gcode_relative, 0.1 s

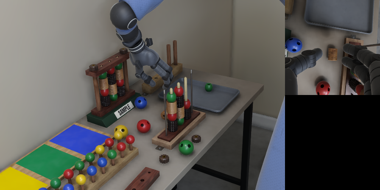R 725 -107 147, -10 -44 -89, -96 -19 20, 41, tips 0 -32 177, 15 31 178, -15 31 178. Base. Camera -248 945 840, 63 -62 -46, -73 -69 -7

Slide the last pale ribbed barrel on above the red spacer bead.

G91 G1 X-4.1 Y-0.2 Z-16.3 A-0.2 B0.0 C-0.1 S41.1
